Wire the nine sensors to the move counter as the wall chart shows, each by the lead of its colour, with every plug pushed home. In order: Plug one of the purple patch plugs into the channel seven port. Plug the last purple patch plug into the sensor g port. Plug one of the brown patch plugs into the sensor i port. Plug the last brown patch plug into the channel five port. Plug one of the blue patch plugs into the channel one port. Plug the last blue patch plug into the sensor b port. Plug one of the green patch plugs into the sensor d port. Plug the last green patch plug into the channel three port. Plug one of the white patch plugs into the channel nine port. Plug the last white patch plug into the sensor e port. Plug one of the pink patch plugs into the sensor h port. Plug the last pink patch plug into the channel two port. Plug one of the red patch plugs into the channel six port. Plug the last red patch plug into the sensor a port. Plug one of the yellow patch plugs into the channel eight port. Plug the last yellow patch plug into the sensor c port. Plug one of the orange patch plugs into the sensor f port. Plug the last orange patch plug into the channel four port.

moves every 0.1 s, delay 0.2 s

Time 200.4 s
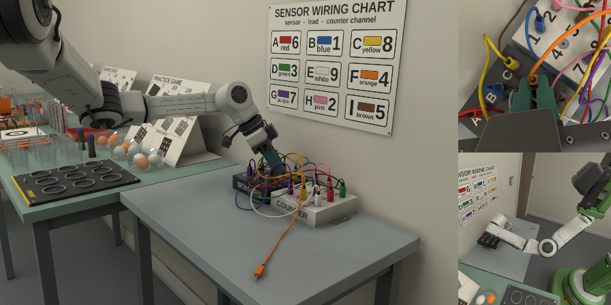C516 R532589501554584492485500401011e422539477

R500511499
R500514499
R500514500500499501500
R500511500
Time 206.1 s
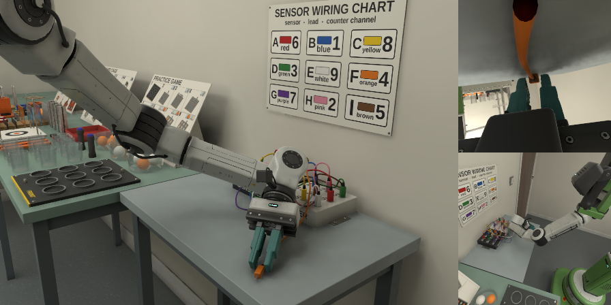C516 R510602408470554422593500464018e448550463

hold
hold
hold
hold
hold
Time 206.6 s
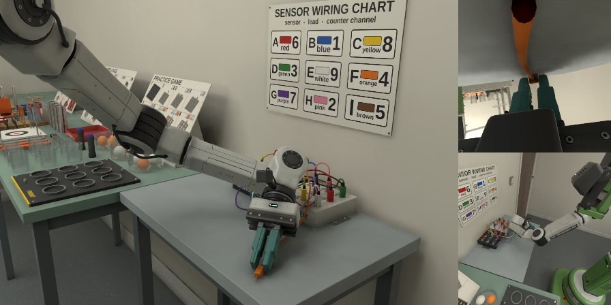C516 R510601408470554422593500464011e448550463

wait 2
R500491501501499499500e498494506
R501480504504499498500
R504465514512498496500
R507455525520496494500
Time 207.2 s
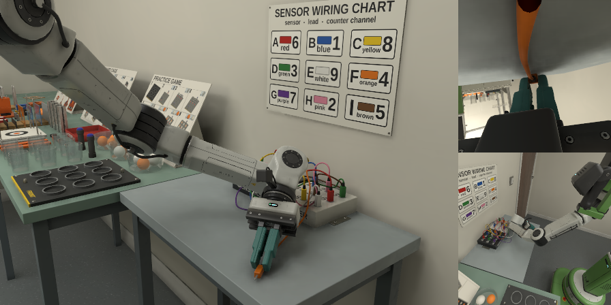C516 R510598409471557423594500465011e447547465

R511452538523495492500
R515455547524496492500e500448531
R518460555523496493500e504446526
R519465559523496494500e504448520
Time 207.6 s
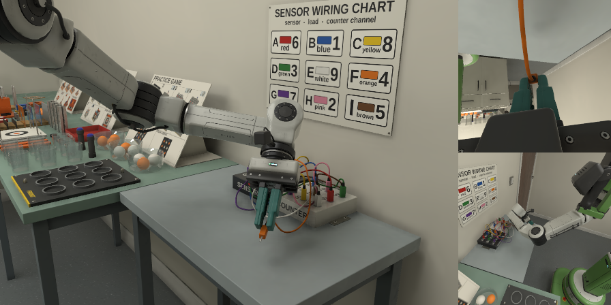C516 R514581421482578440596500470011e445529478

R521469562523496494500e506452514
R522473564524496494500e507455510
R522477566525495494500e507457507
R522481566526495494500e507461504
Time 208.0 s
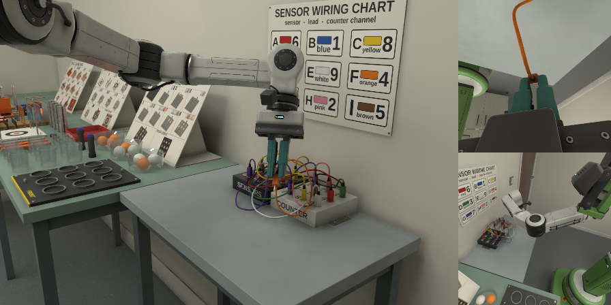C516 R524565450494596474597500477011e447509485

R521486561527495495500e508465501
R518491551525496496500
R513495536516497497500
R508499522506499499500
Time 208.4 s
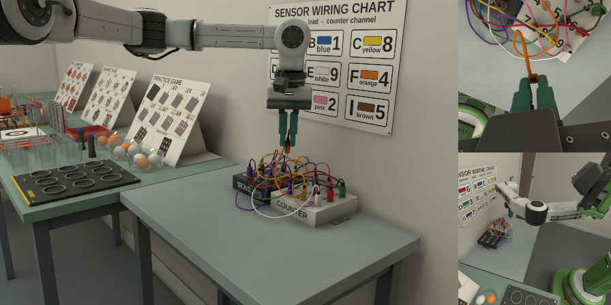C516 R532559473501600506599500483011e451494485

R503501510
hold
R500500500
hold
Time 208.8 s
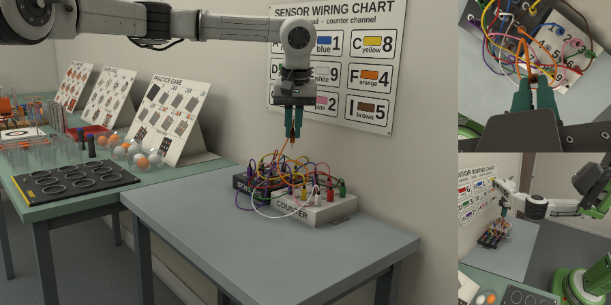C516 R535559481502599516599500485011e452493485

hold
hold
hold
R500500499
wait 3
R505500503503500499500
R510500506507500499500
R514501507512500498500
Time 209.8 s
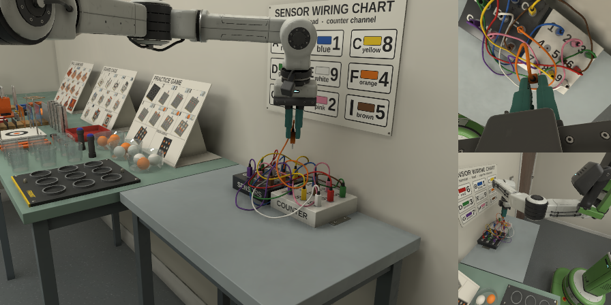C516 R536559482503599517599500485011e453493485

R515503506516500497500
R512509504517500497500
R509515502517500498500e516497492
R506521500516500498500e515502492
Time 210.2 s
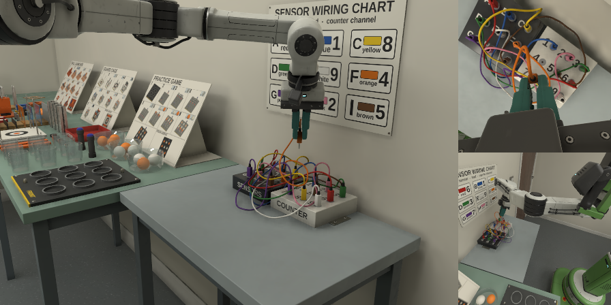C516 R541561484506593537599500485011e459491482

R504526499514500498500e515508491
R501533498508500498500e509515494
R500535499503500499500e506518495
R500529500
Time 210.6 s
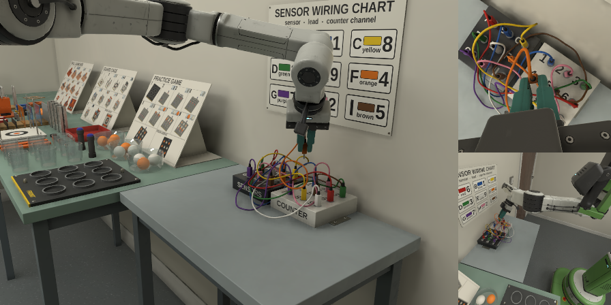C516 R543572484508584554599500485011e465494478

R500520500
R500517500
R500515500
R500513499
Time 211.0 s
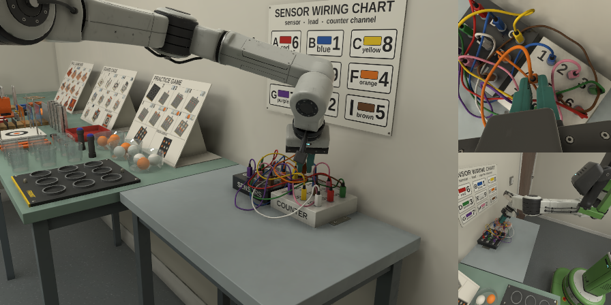C516 R543583484508584554599500485011e466501477

R500509500
R500505500
R500503499
R499504499
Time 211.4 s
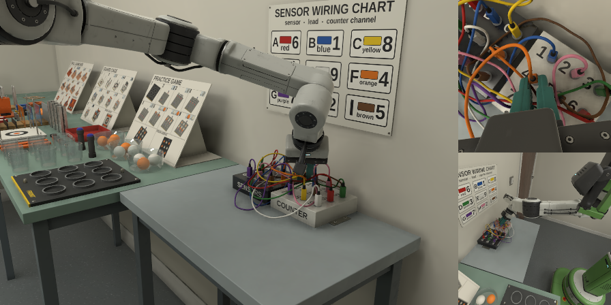C516 R543587484508584554599500485011e467504476

R499505500
R500507500
R500510500
R500512500
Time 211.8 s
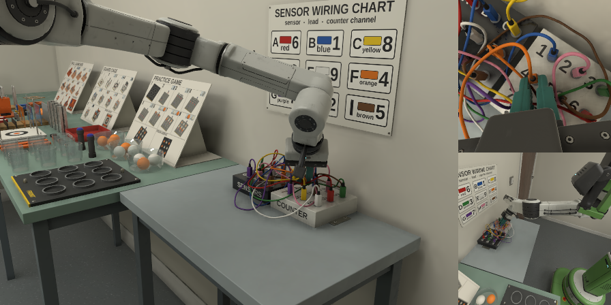C516 R543589484508584554599500485011e467505476

R500512500e501505498
R500511500e502503498
hold
R500503500
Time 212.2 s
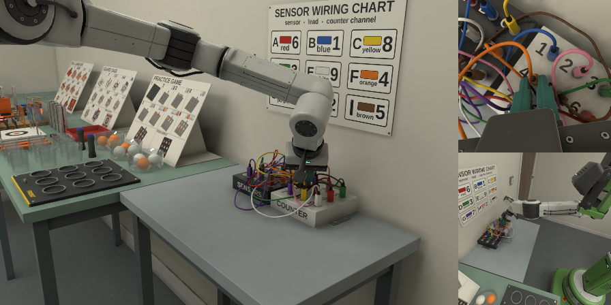C516 R543591484508583555599500485011e468506475

R500499500
hold
R500498500
hold
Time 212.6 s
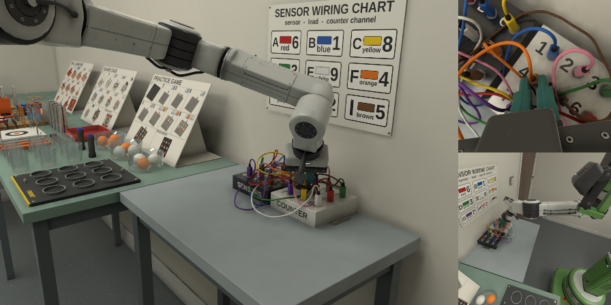C516 R543591484508584554599500485011e467506475

hold
R500498500500500500514
R500498500500500500510
hold
hold
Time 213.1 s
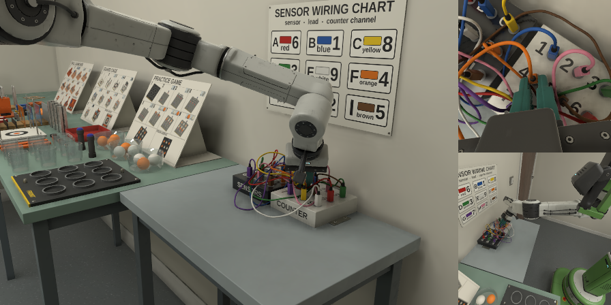C516 R543591484508584553599500485012e467506475

hold
hold
R499498499
R498491496
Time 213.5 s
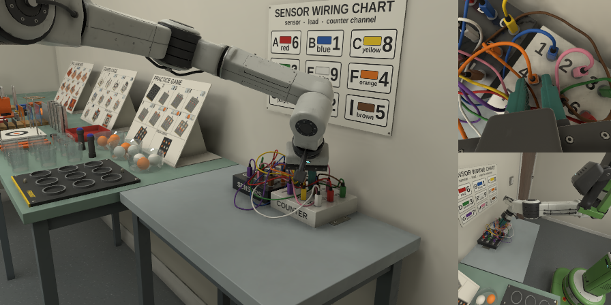C516 R544590484508584554599500485020e467506475

R496478492
R494464488500501500500e495477507
R491456485499506500500e487469512
R487452484498513501500e477466517
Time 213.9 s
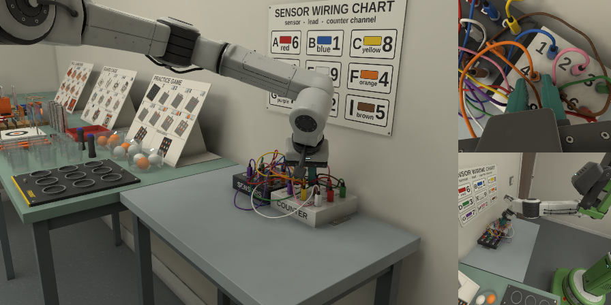C516 R542582481508584554599500485021e466500477

R487463489498513501500e476478515
R493482495499507501500e483502509
Re490521504
Re492528502
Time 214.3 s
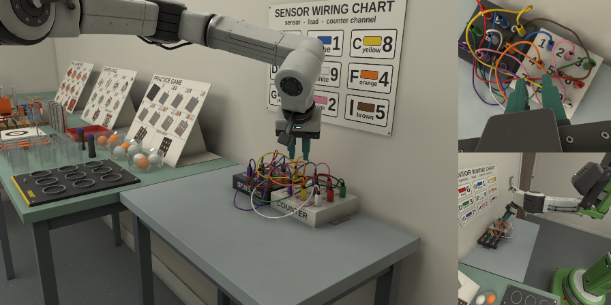C516 R538567476516585550595500470021e458492482

R500499500500500500540e493528500
R493488497499506500540e484515505
R482472492497514501540e470496513
R471462490497519501540e459486517
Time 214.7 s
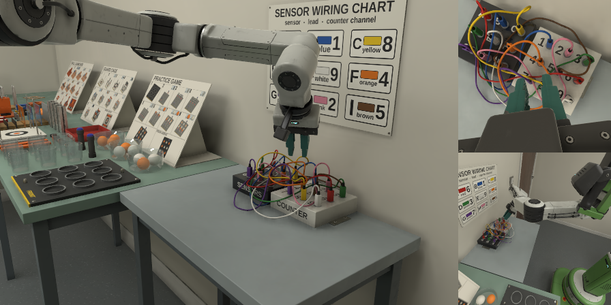C516 R537565476517586548594500467021e453502484

R465462491497521502540e453495515
R464468493497520503500e452503512
R465475495497518502500e455503508
R471483497497514502500e463504505
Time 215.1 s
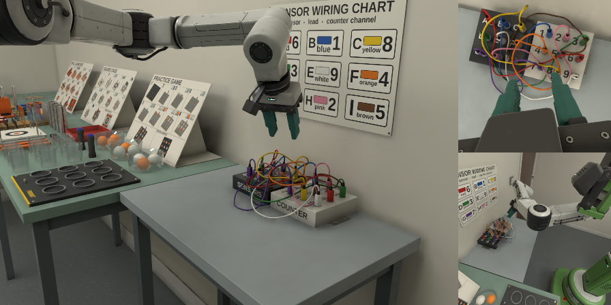C516 R523550472527588538581500441056e434500490

R480490499498509502500e475502503
R490495499499504501500
hold
hold
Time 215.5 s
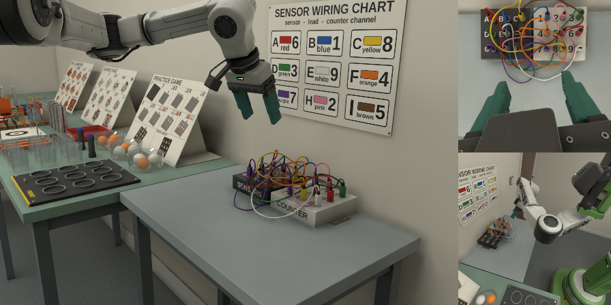C516 R514545471531590531571500430069e423501491

R500500500
hold
hold
hold
